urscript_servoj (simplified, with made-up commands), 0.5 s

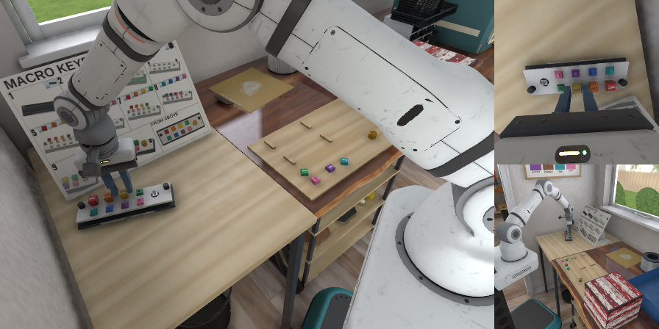R joints -9 54 78 0 48 -126, 698 106 54, 0 0 -100, 70 71 1, 22. Torso joints 483. Base. Camera 202 366 577, 37 -61 -70, -87 -49 -4
servoj([-0.1645, 0.9411, 1.3649, 0.0030, 0.8295, -2.2015])
rq_move(205)
set_torso([0.483])
set_base([0.000, 0.000, 0.0000])

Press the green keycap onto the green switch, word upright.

servoj([-0.0884, 0.7617, 1.6851, -0.0005, 0.6835, -2.2060])
rq_move(191)
